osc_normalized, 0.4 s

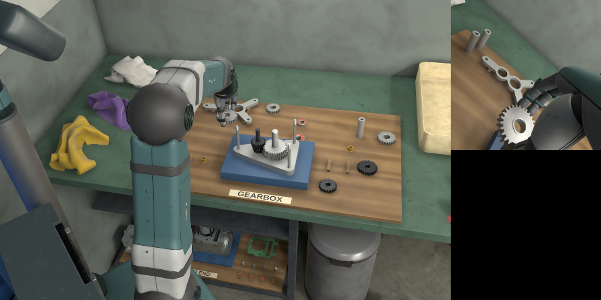R 456 403 136, -2 3 -100, 76 65 1, 51, tips 15 12 124, 24 78 125, 7 78 125. Base. Camera -69 -478 930, 37 64 -67, 83 -55 -7

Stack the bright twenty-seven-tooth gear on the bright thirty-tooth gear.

[0.220, -0.514, 0.133, -0.002, 0.002, -0.250, 0.24, 0.000, 0.000, 0.000, 0.000, 0.000, 0.000, 0.000, 0.000, 0.000, 0.000, 0.000, 0.000]
